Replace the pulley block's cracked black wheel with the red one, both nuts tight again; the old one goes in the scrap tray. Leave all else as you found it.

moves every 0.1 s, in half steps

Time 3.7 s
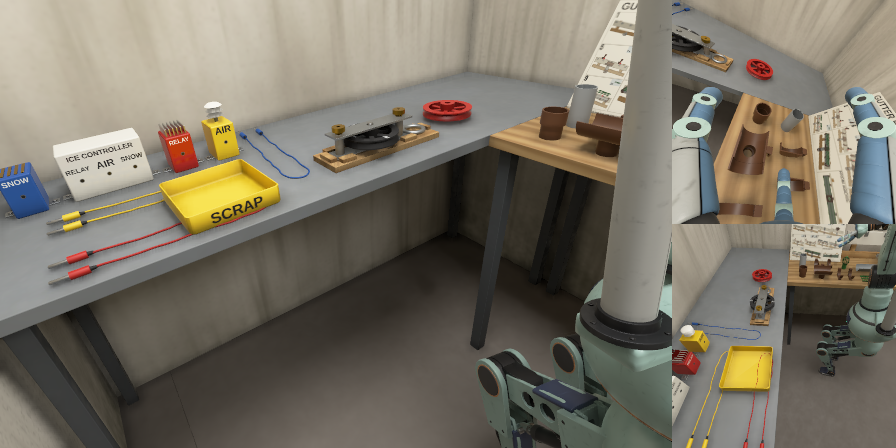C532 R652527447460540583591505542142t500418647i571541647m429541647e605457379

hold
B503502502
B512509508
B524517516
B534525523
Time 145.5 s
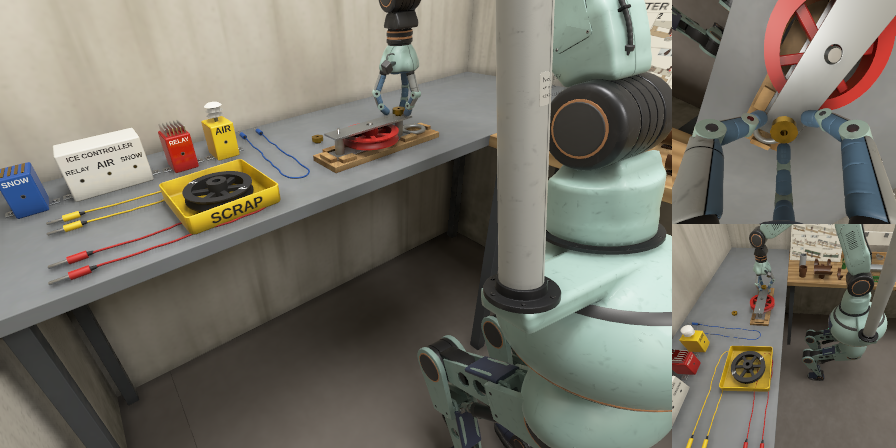C532 R534572497500600500434500575044t500470646i526515646m474515647e570468429

R500500500500390500500
R500500500500390500500
R500500500500390500500
R500500500500390500500
R500500500500390500500
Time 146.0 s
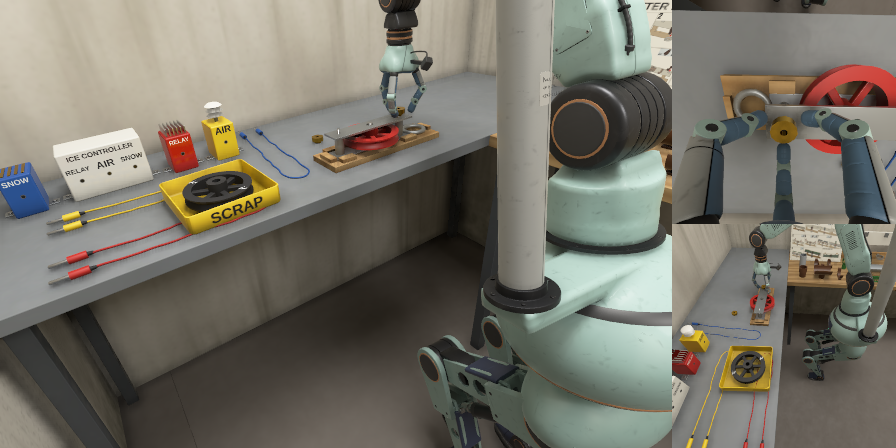C532 R534572497500600500402500481044t500470646i526515646m474515647e570468429

R500500500500390500500
R500500500499390502500
R500500500499390502500
R500500500502390501500
R500500500502390501500t500505501i496497501m505498500
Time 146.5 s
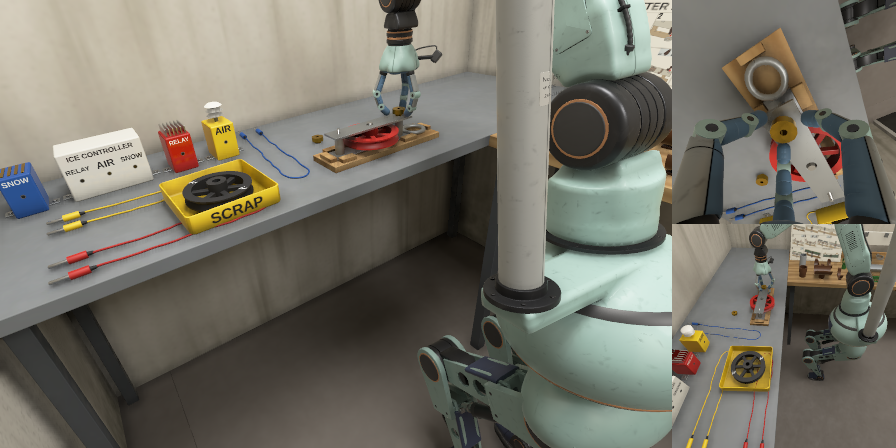C532 R534572497500600500467500405044t500470646i526515646m474515647e570468429

R500500500500390500500t500509501i492495501
R500500500500398500500t500504500i496498500m505498500
R500500500500438500500t500504500i495497500m504497500
R500500500500478500500t500504499i495497498m504497499
Rt500513495i484491492m514491493
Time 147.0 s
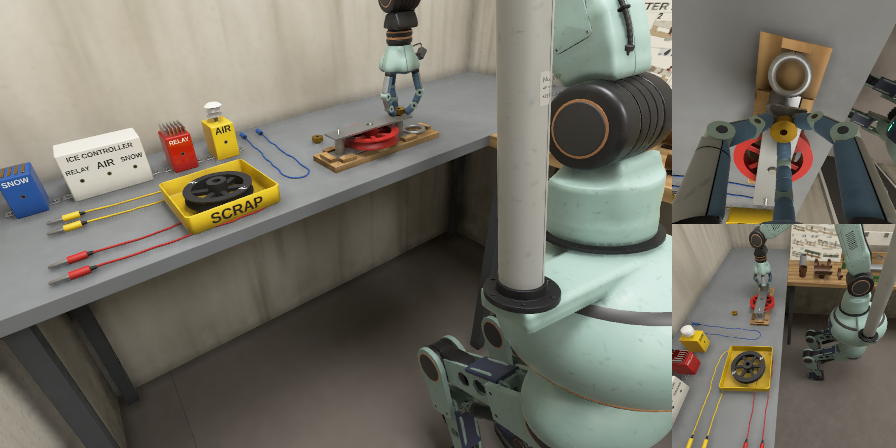C532 R534572497500600500527500404028t500478647i519511646m481511646e570468429

R500500500500508500500t500516493i482489490m517490491
R500500500500548500500t500513494i485491492m514492493
R500498500500588500500t500509496i489493494m510494495
R500498500500606500500m509494495
R500498500500610500500t500511495i486492493m511492494
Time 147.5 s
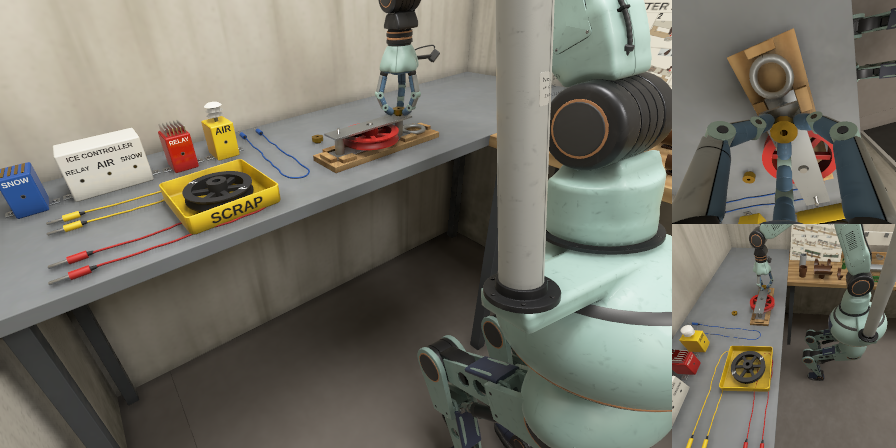C532 R534572497500600500462500407026t500479646i518510646m482511646e570468429

R500498500500612500500t500513494i483491491m514491492
R500498500500610500500t500516492i481490489m517489490
R500498500500608500500
R500498500498608499500i480489489
R500498500498612499500t500517492i479488488m518488489
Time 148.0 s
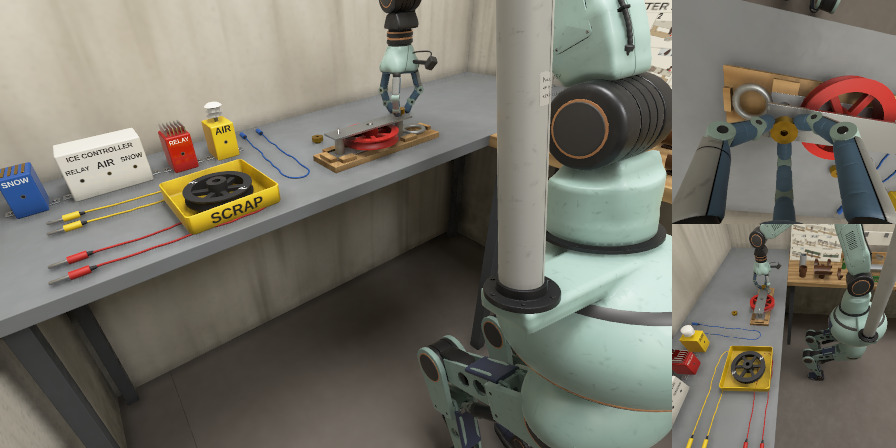C532 R534572497500600500401500485025t500480646i518510646m482511645e570468429

R500498500500610500500i478488487m519488488
R500498500501610498500
R500498500500610500500
R500498500500610500500
R500498500500610500500
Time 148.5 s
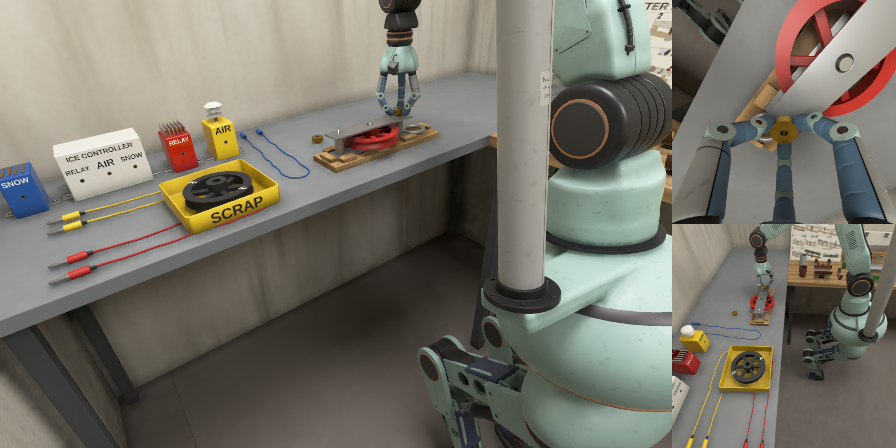C532 R534572497500600500430500572025t500480646i518510646m482511645e570468429

R500498500498610499500
R500498500500610500500
R500498500500610500500
R501498498500612500500
R500498500500610500500
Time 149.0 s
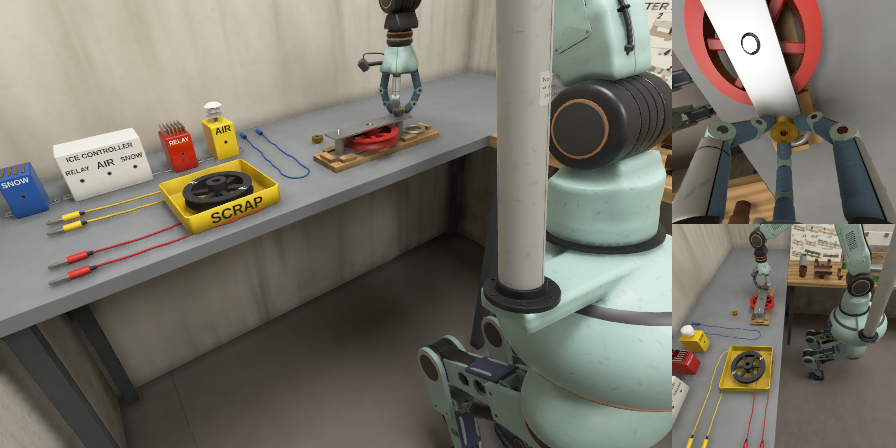C532 R534572497500600500526500597025t500480646i518510646m482511645e570468429

R500498500500610500500
R500498500498610499500
R500498500498612499500
R500498500501610498500
R501498498501610498500
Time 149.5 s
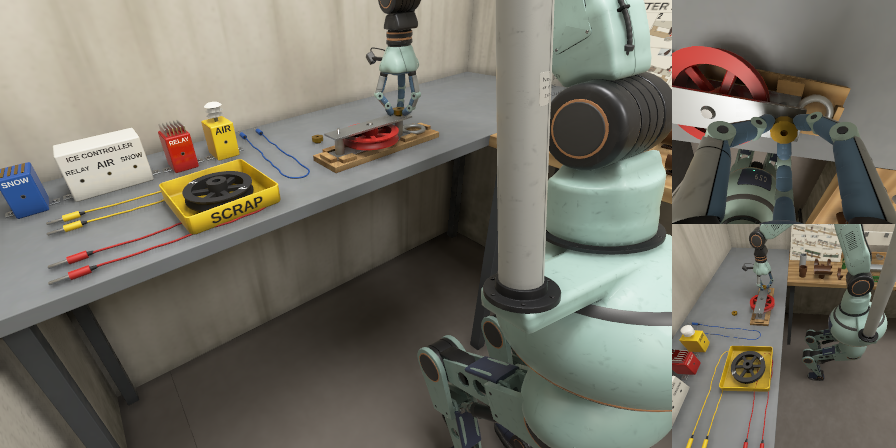C532 R534572497500600500599500516025t500480646i518510646m482511645e570469429

R501498498500610500500
R500498500500610500500m518488489
R500498500500610500500
R500498500498602499500t500513494i484491491m514490492
R501498498498564499500t500504498i494497498m505497498
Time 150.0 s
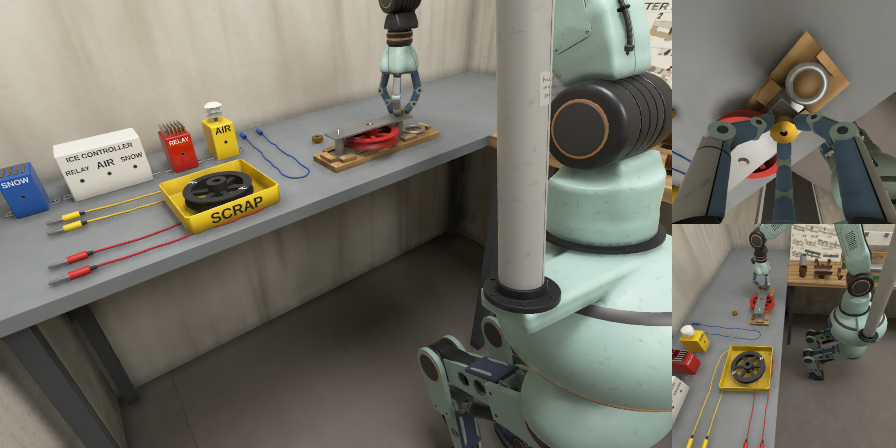C532 R534572497500600499568500427025t500479646i518510646m482510645e570469429

Rt500499500i501500500m499501500
Rt500497500i503502500m498502500
Rt500496500i504503500m496503500
Rt500493500i507505500m493504500
Ri506503500
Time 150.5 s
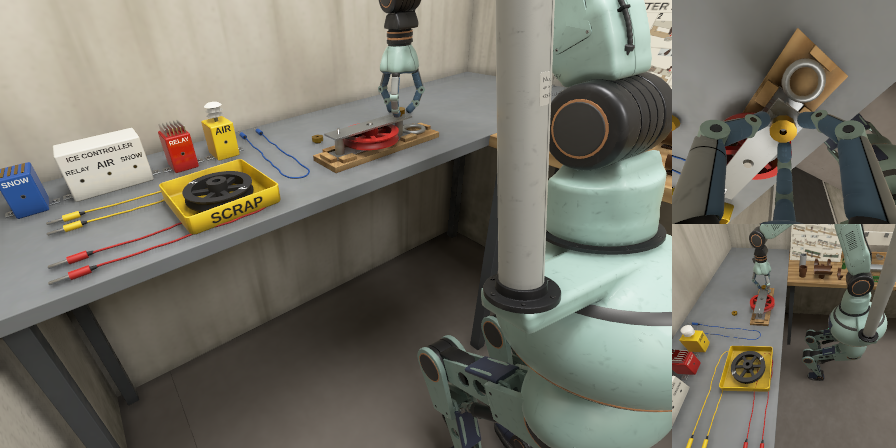C532 R534572496500600499565500424039t500472646i524514646m476514646e570468429

Rm496502501
hold
Ri501500501
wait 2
R499500502500458500500
R499500502502414501500
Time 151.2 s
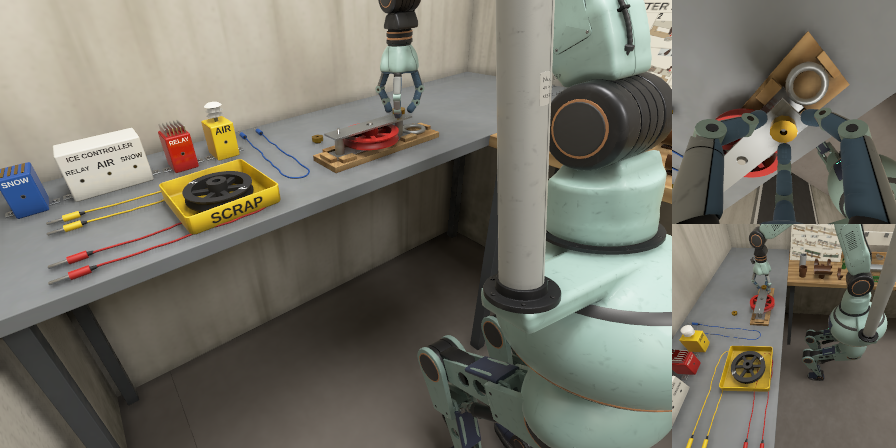C532 R534572497500600499574500433045t500470646i527515647m474516646e570469429

R500500500502396501500
R501500498500396500500
R500500500500396500500
R500500500499396502500
R500500500499396502500
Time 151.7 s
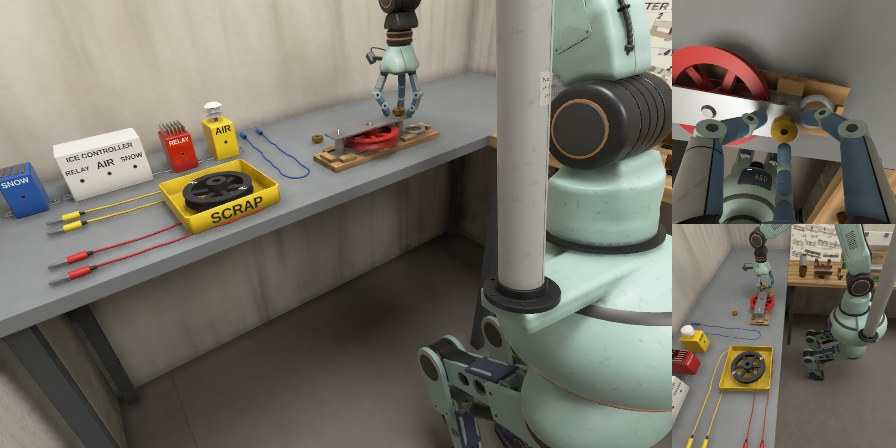C532 R534572497500600500594500535045t500470646i527515647m474516646e570468429

R500500500500396500500
R500500500500396500500
R500500500500398500500
R500500500499398502500
R500500500499394502500
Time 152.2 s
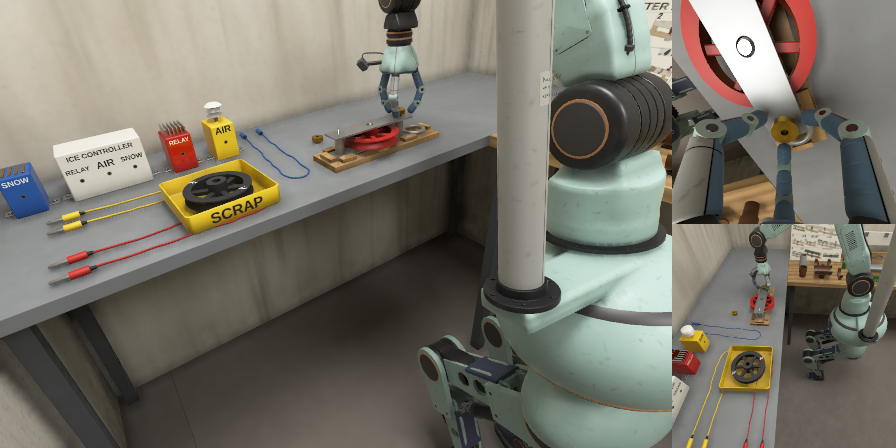C532 R534572496500600499523501597045t500470646i527515647m474516646e570469429

R500500500502394501500
R500500500502396501500
R500500500500396500500
R500500500500398500500
R500500500500396500500
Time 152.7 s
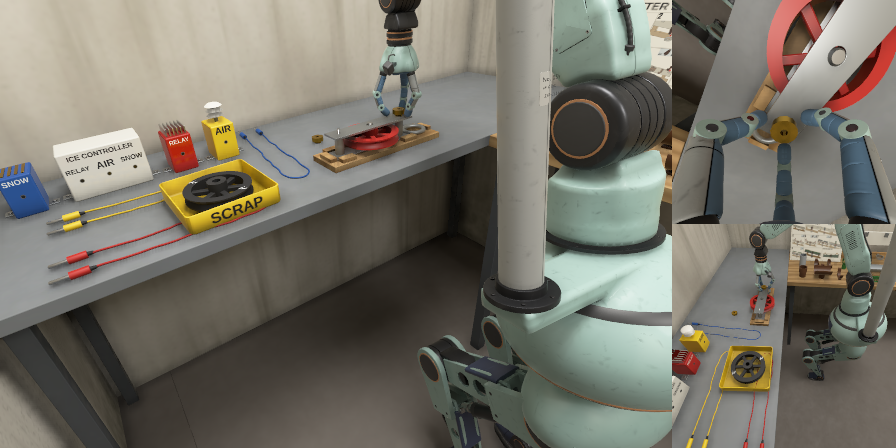C532 R534572497500600500431500573045t500470646i527515647m474516646e570468429

R500500500500396500500
R500500500500396500500
R500500500500396500500t500505500i495498500m505497500
R500500500500396500500t500510500m509494500
R500500500500404500500t500504500i495497500m504497500
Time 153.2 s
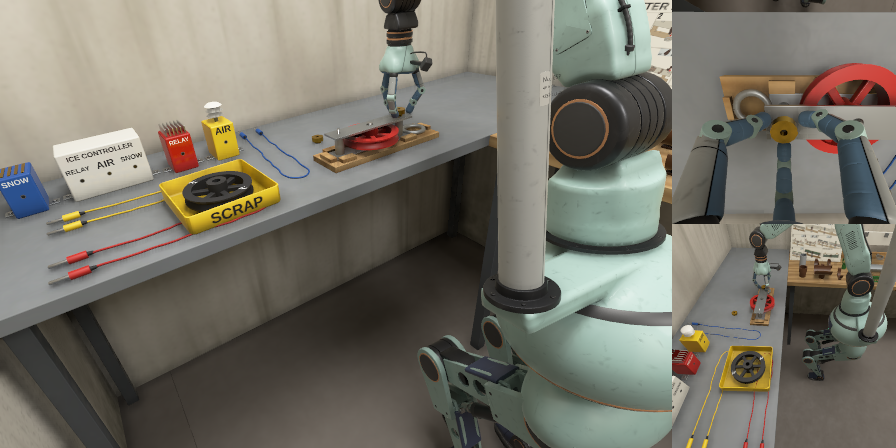C532 R534572497500600500400500492036t500475646i524514647m478513647e570468429

R500500500500440500500t500504500i495497500m504497500
Rt500501500i497498500m501500500
Rt500515494i481489490m520489490
R500500500500508500500t500526486i469482478m532482478
R500500500500544500500t500520490i476486485m526485484
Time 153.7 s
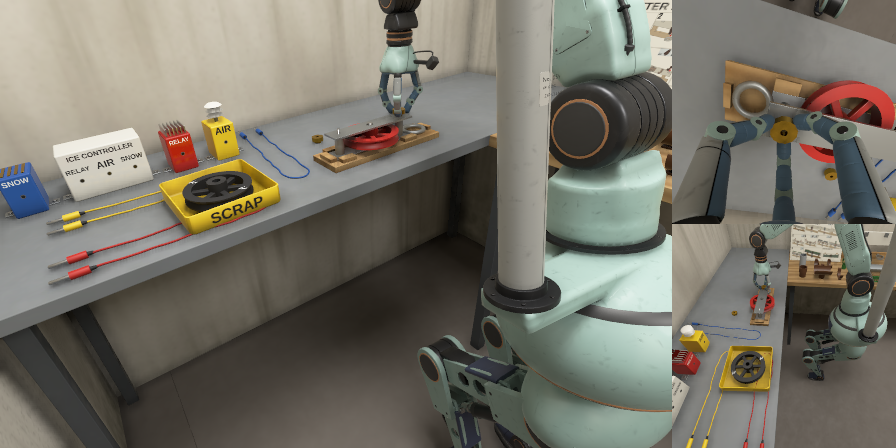C532 R534572497500600500404500473025t500480646i518510646m482510646e570468429

R500498500500584500500t500520490i476487485m526485484
R500498500500604500500t500519490i476488485m523485484
R500498500498608499500t500520490i474487484m525484483
R500498500498608499500t500522488i472486482m527483481
R500498500500610500500t500523487i471486480m528482479
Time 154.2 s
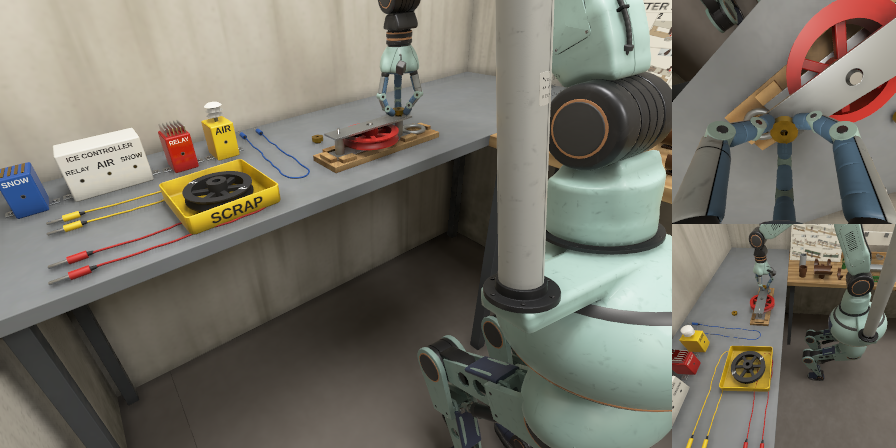C532 R534572497500600499424501565025t500480646i518509646m483511646e570469430

R500498500500608500500i471486481m527482480
R500498500500606500500
R500498500501608498500
R500498500501606498500
R500498500500608500500
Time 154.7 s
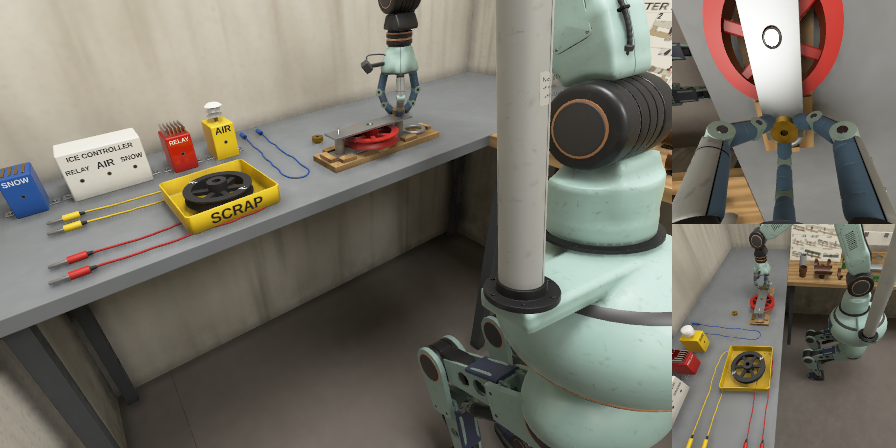C532 R534572497500600500505500600024t500480645i518509646m483511646e570469429

R500498500500608500500i471486480m528481479
R500498500500608500500
R499498502500602500500
R499498502500586500500t500523487i468490480m525477479
R499498502500566500500
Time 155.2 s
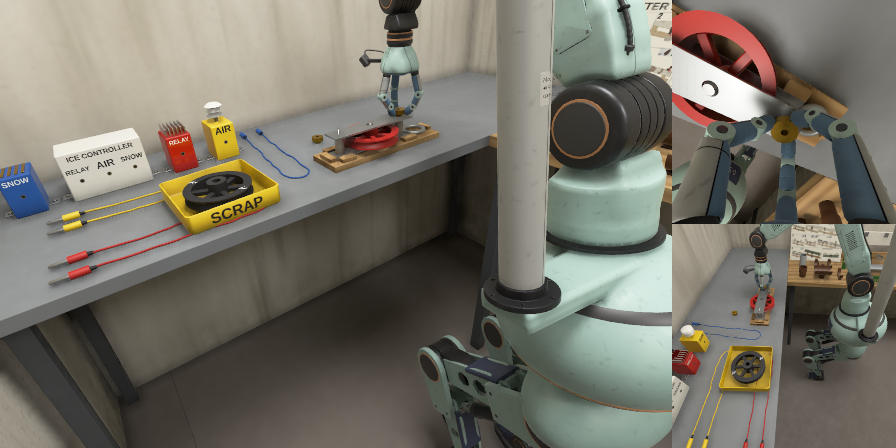C532 R534572496500600500586500550024t500480645i520506645m486514645e570469429

R499498502501556498500i466494480m522474480
R500498500501550498500
R500498500500530500500
R502498501500512500500m524474479
hold
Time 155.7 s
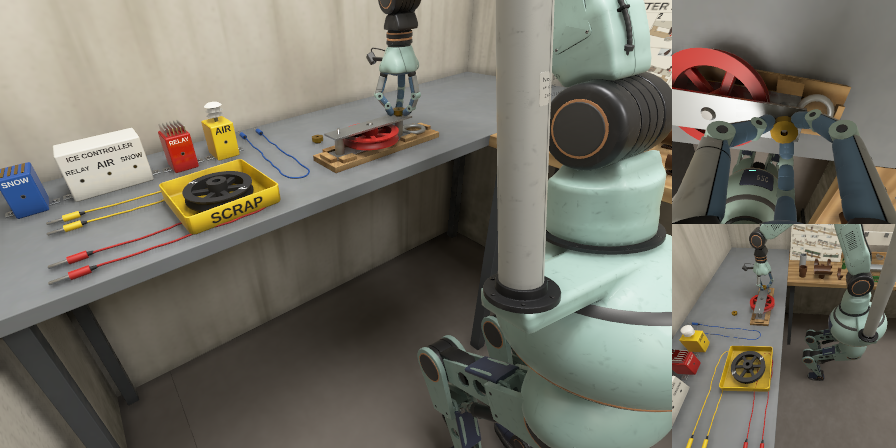C532 R534572497500600500597500523024t500480645i519507645m485513645e570469429

R500498500t501524487i466493480m524473479
Rt500518491i474491485m522481484
Rt500506497i490498496m507492496
Rt500499500i501500500m499500500
Rt500497500i502502500m497501500
Rt500496500i503503500m496502500
Rt500488500i509508500m488504500
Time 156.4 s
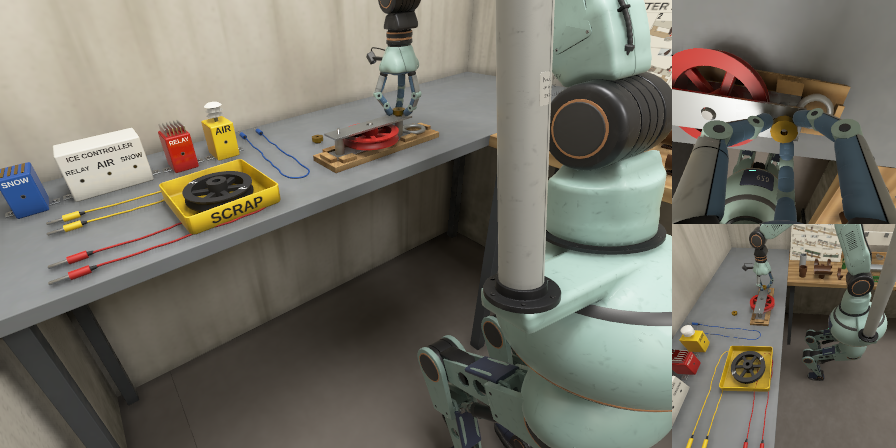C532 R534572497500600500597500523030t500477646i522508646m482515646e570469429

Rt500490501i508508501
Ri505506501m492502501
hold
Rm499499500
R500496500
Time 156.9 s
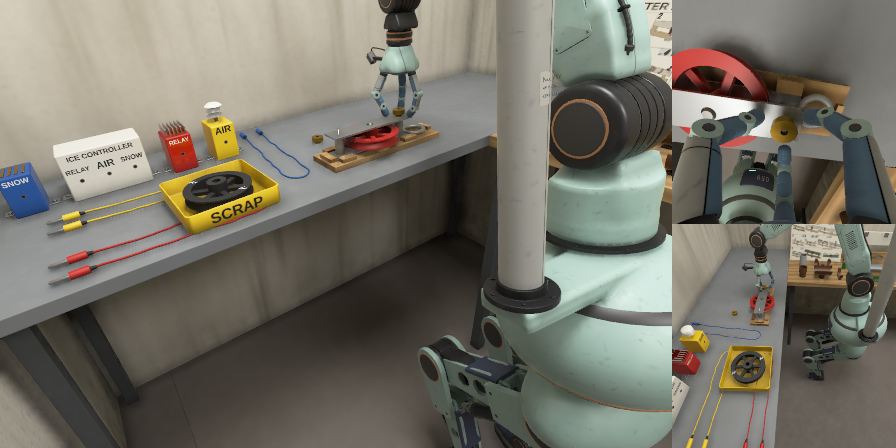C532 R534572497500600500597500523051t500466646i529516647m471517647e570469429

R500480500500498500500
R494462501500490500500
R472462505500462500500
R444474510500432500500
R425486513500412500500
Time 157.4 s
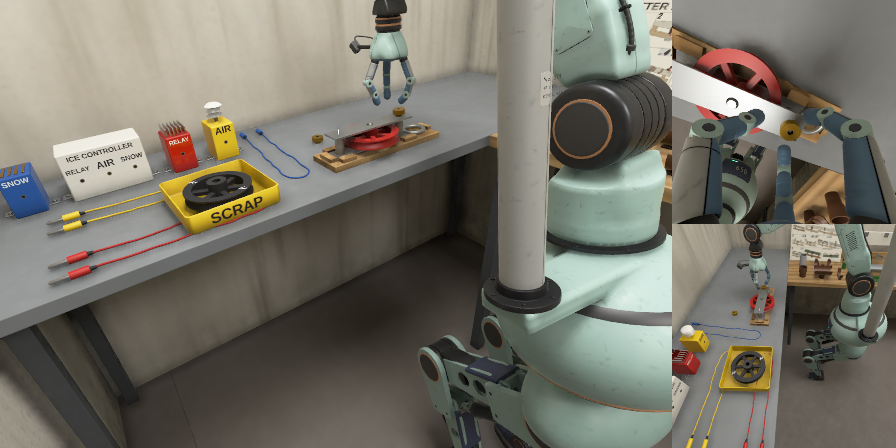C532 R525564498500600500583500557051t500466646i529516647m471517646e568469429

R418494516499406502500
R416498514499406502500
R416500514500404500500
R416502514500404500500
R416502514500406503500
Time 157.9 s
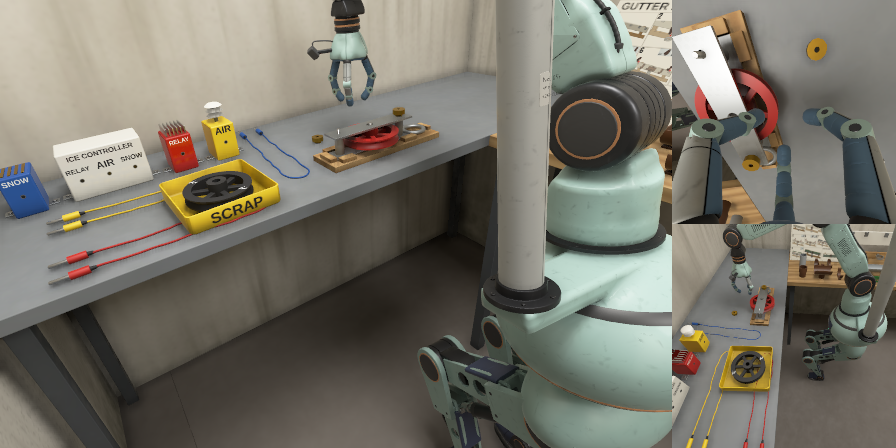C532 R502564502501600500506500600051t500466646i529516647m471517646e556478437

R418506516500404503500
R418512516499404502500
R425528513499404502500
R435546513500404503500
R454560509502408501500
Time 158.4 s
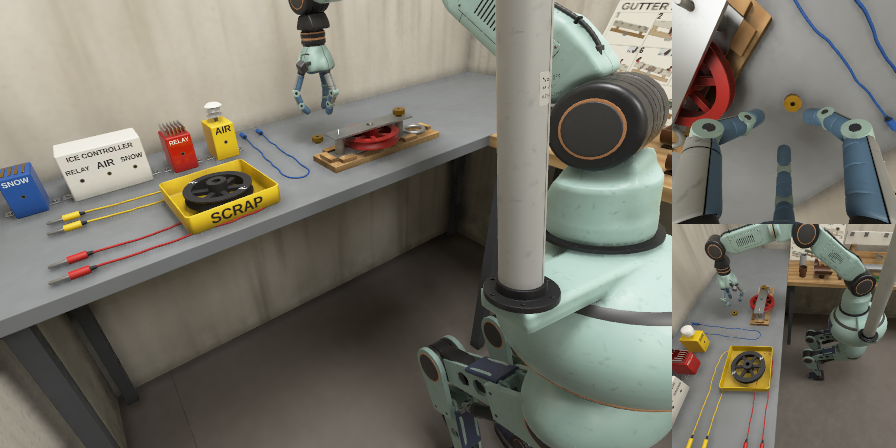C532 R482571506500600500425500566051t500466646i529516647m471517646e543494444

R472566505502416501500
R487556501502440501500
R497538500500464500500
R500518500499482502500
R500506500
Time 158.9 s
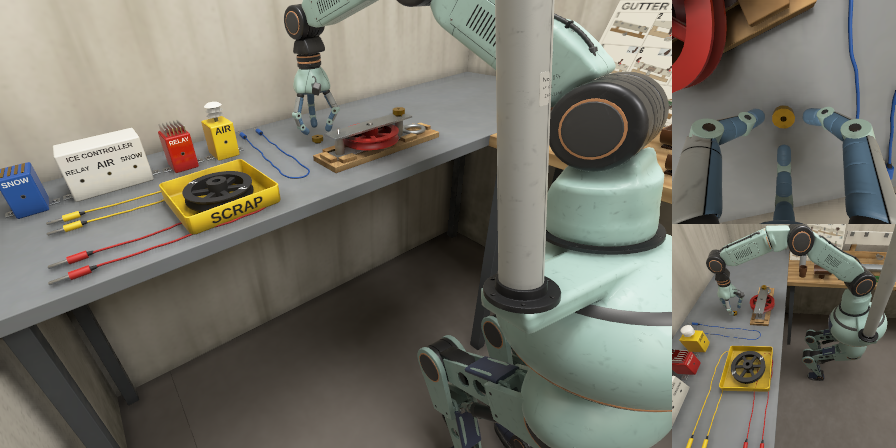C532 R480582506500600500405500531051t500466646i529516647m471517646e539500446

hold
hold
R500516500t500504499i495498499m504497499
R502530501t500515495i481490492m518489493
R502534501t500506499i492495498m508495498
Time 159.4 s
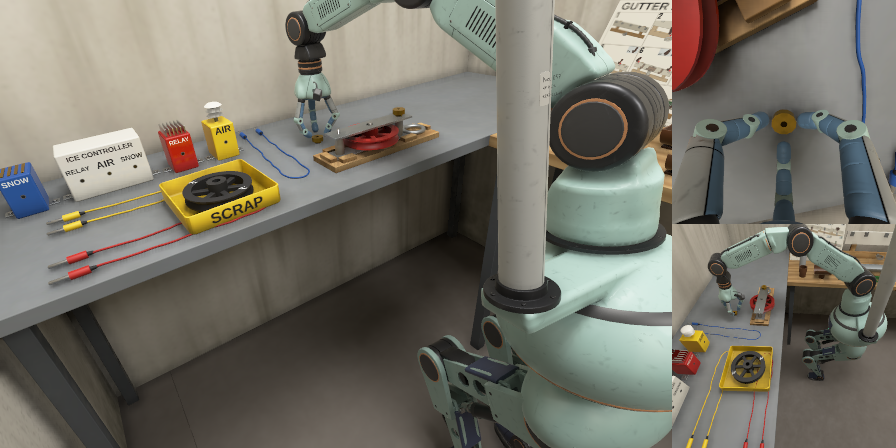C532 R480586506500600500405500531029t500476644i518511643m481511643e539501447

R500528500t500515494i481489491m519489491
R500516500t500493503i509505504m491505504
R503512500501500498500t500493503i504503505m492505504
Rt500499502i501501503m500501502
Rt500505499i496498499m506497498
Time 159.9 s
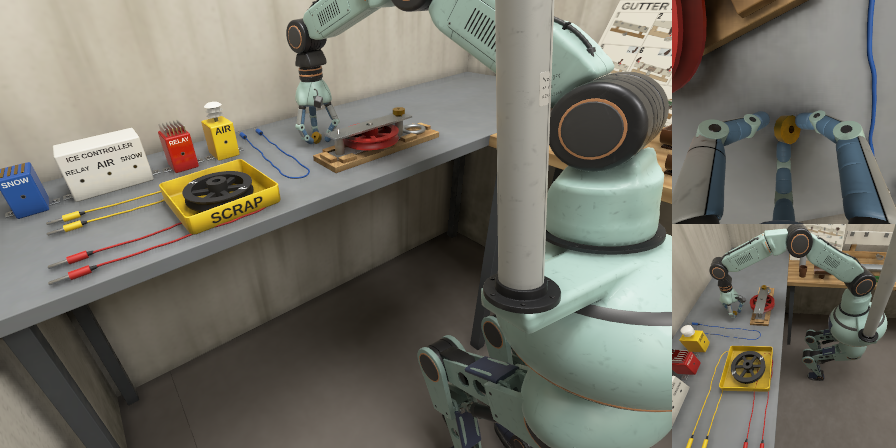C532 R480589506500600500405500531032t500474646i520511645m479512645e538502447

Rm507497498
Rt500503499i496498499m504498499
R499500502i496498499m504498499
Rt500503500i495497499m505497499
R500496500500498500500t500504499i494497498m506497498
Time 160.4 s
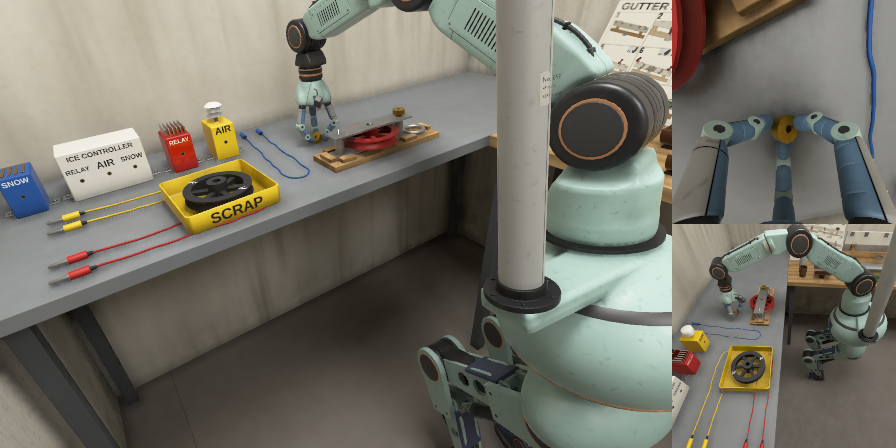C532 R480589506500600500405500531025t500478645i518510645m483509644e538502447

R500478500500490500500t500505498i492496497m507497497
R501458498500478500500t500506498i491495496m508497497
R501440496500446500500t500506498i490495495m509496496
R503428492500414500500t500506498i488494495m510496496
R506426485500400500500t500506498i487494494m510495496
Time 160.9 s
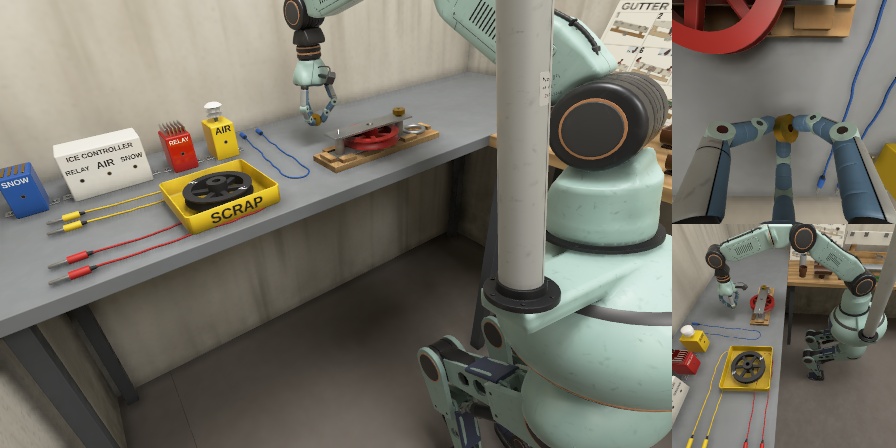C532 R480575505500600500402500482018t500482644i516510645m487507643e540497445

R510428475500396500500t500507497i485491492m509496496
R517436463500394500500t500508497i484490491m510496495
R523448450500394500500t500509497i483489491m512496495
R527466438498394499500t500509496i484489490m513495494
R530482433498394499500t500510496i482488489m514495493
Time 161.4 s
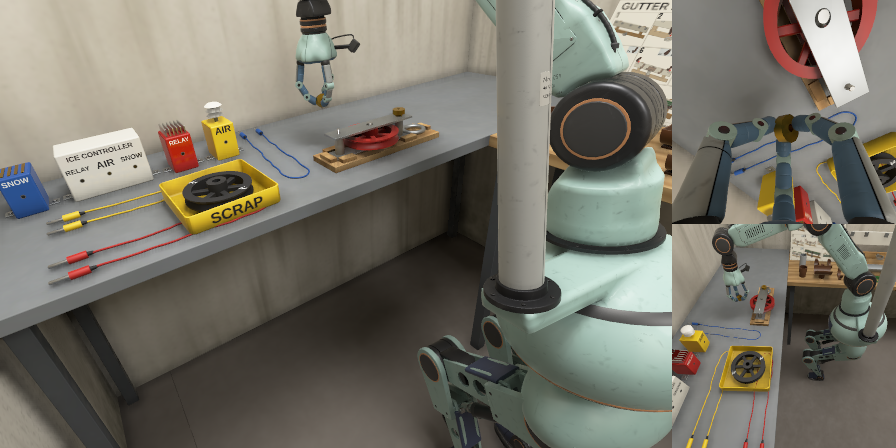C532 R485562494500600500453500412017t500483644i516510646m488507644e548483435

R530492433500396500500t500509496i483488489m513495493
R531496429500396500500t500506498i487491492m509497496
R530500430498398499500t500503499i490493494m505499498
R528502436498406499500t500501500i492494495m503501499
R522502452498428499500t500499500i494495496m501502500
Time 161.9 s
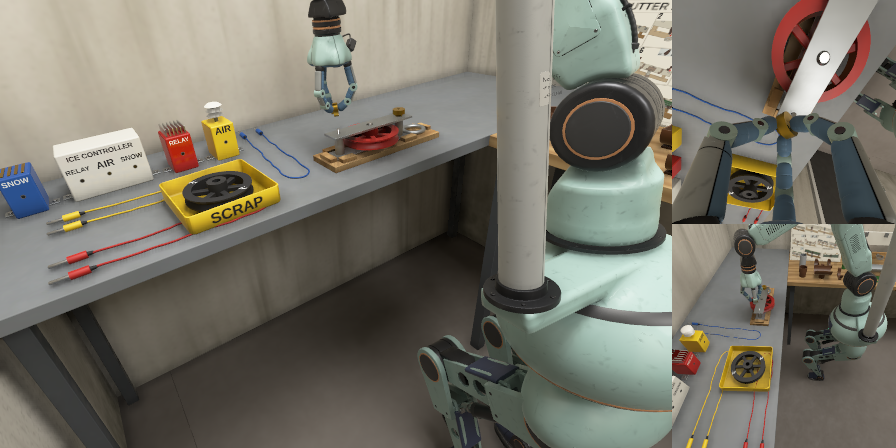C532 R494561474500600501551500414015t500483644i514507644m488507644e558470424

R515504469498452499500i498500499m499500500
R506504485499474502500t500498501i500501501m499501501
R501500496499492502500t500500501i498500500m501500500
Rt500503499i495497498m504498498
Rt500498501i504502502m495503502
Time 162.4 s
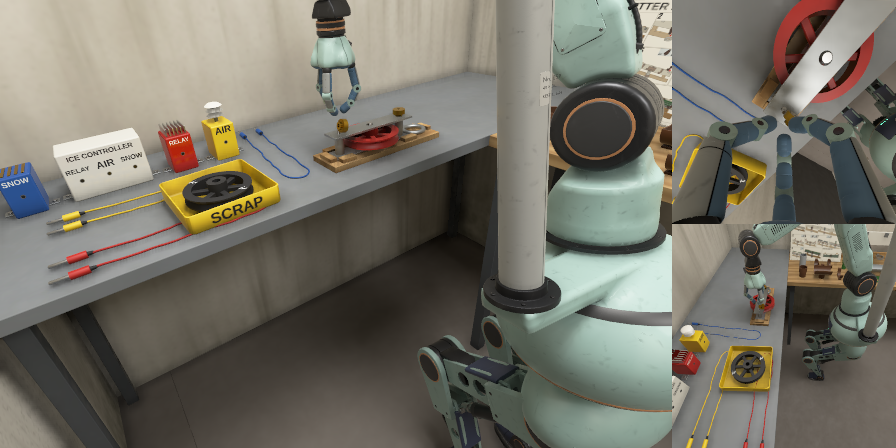C532 R496562471500600500565500424015t500482645i513507644m488507644e560468421

hold
hold
hold
hold
hold
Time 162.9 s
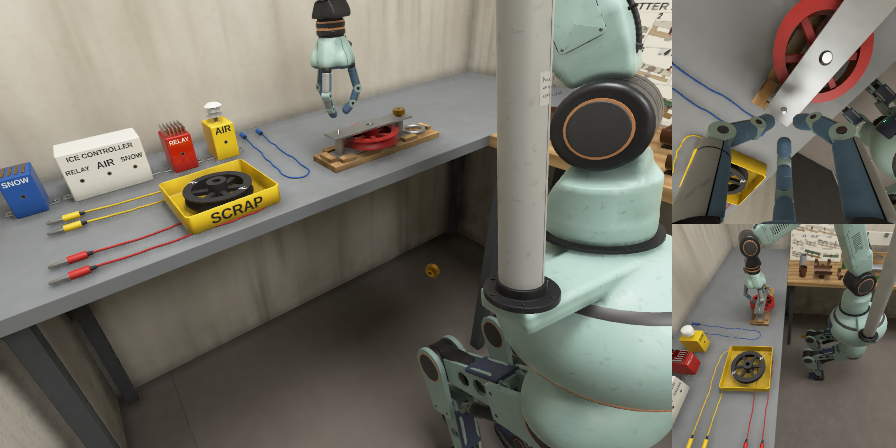C532 R496562471500600500565500424025t500479646i518510647m482510646e560468422

hold
hold
hold
hold
hold
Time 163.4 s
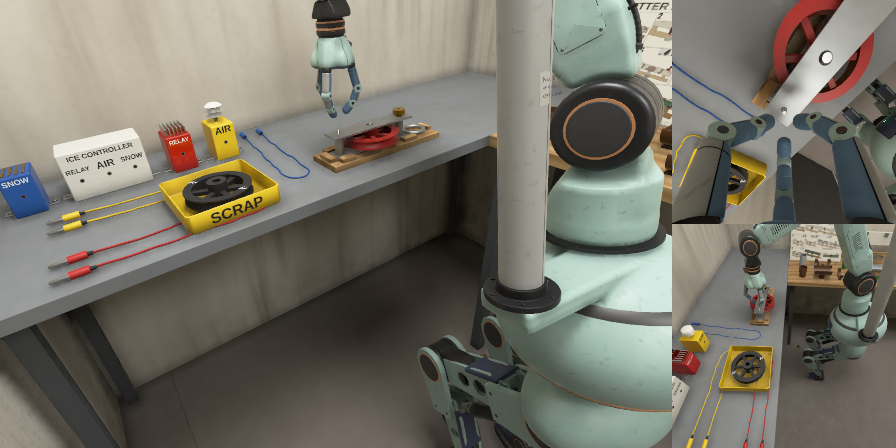C532 R496562471500600500565500424025t500479646i518510647m482510647e560468422

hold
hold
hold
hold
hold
